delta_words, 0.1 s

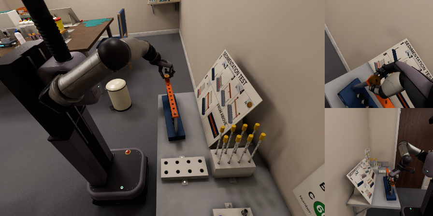R -20 464 760, -1 100 0, 97 1 24, 21, tips 12 23 104, 20 57 105, 4 56 105, -8 35 47. Base. Camera 1437, -6 67 74, 100 9 0

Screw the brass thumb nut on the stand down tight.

R near 1 cw 8 close 15t504532486i497481493m500485494r499501499 B500500500
